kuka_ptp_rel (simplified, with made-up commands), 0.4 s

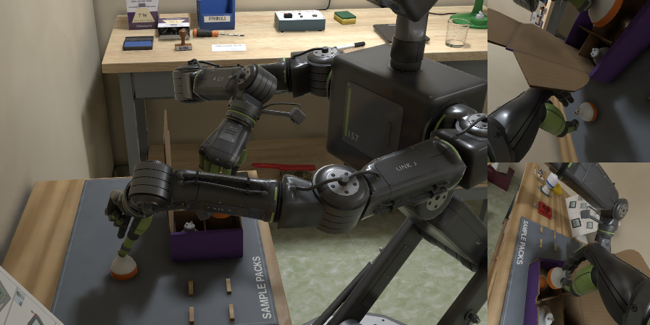R joints 82 36 -67 130 55 -91 49, 425 -62 138, 19 -8 -98, 82 55 11, 15, tips 15 30 124, 23 59 125, 6 61 125, -10 43 56, -22 42 51. L joints 85 -2 -69 35 105 -72 -94, 625 -80 87, 37 -18 -91, 45 89 0, 36, tips 14 -21 125, 24 -72 125, 7 -72 126, -10 -40 66, -21 -39 60. Torso joints 340. Base. Camera 903 769 754, -46 -73 -50, -84 54 0

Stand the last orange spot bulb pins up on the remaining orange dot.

R: PTP_REL {A1 -0.78, A2 0.22, A3 -0.51, A4 0.23, A5 -0.98, A6 0.49, A7 0.08}
R: GRIP(0.0)
L: PTP_REL {A1 0.06, A2 -0.45, A3 -1.87, A4 -0.98, A5 1.74, A6 0.94, A7 -0.85}
L: GRIP(35.3)
